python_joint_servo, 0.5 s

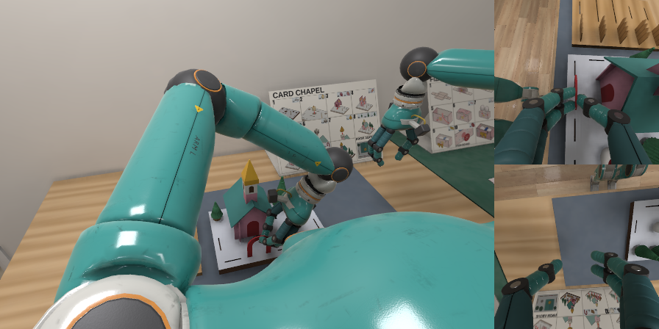R joints 92 87 -76 109 103 -87 -46, 426 -336 1022, 0 0 -100, 3 100 0, 42, tips 0 -30 145, 12 29 147, -12 29 147. L joints 117 13 -105 96 -75 90 97, 342 22 915, 7 56 -83, 100 -5 5, 0, tips 0 7 145, 12 -8 146, -12 -8 147. Torso joints 479. Base. Camera -69 156 1429, 80 -18 -58, -24 -97 -3
right.servo_j([1.611, 1.518, -1.327, 1.898, 1.793, -1.514, -0.804])
right.gripper.move(0.042)
right.move_thumb(0.000, -0.030, 0.145)
right.move_index(0.012, 0.029, 0.147)
right.move_middle(-0.012, 0.029, 0.147)
left.servo_j([2.044, 0.227, -1.831, 1.671, -1.302, 1.576, 1.687])
left.gripper.move(0.000)
left.move_thumb(0.000, 0.007, 0.145)
left.move_index(0.012, -0.008, 0.146)
left.move_middle(-0.012, -0.008, 0.147)
torso.move(0.479)
base.move(0.000, 0.000, 0.000)

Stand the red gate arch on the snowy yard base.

left.servo_j([2.057, 0.217, -1.844, 1.708, -1.348, 1.557, 1.715])
left.move_thumb(0.000, 0.000, 0.142)
left.move_index(0.012, -0.003, 0.144)
left.move_middle(-0.012, 0.000, 0.144)
